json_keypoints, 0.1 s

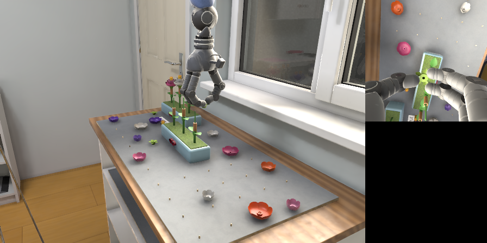R 736 -192 198, 0 0 -100, -100 -9 -1, 11, tips 0 -24 159, 15 10 161, -15 9 161. Base. Camera 261 -943 469, 44 83 -35, 88 -47 0
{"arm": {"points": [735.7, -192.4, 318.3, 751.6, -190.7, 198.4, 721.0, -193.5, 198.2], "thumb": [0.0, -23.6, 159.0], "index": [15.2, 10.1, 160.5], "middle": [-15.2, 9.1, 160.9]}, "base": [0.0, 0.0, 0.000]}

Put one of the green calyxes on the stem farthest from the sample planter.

{"arm": {"points": [721.3, -182.9, 312.0, 731.0, -179.9, 192.0, 711.3, -184.2, 192.0], "thumb": [0.0, -20.0, 157.6], "index": [15.2, 6.8, 159.0], "middle": [-15.2, 5.8, 158.9]}}
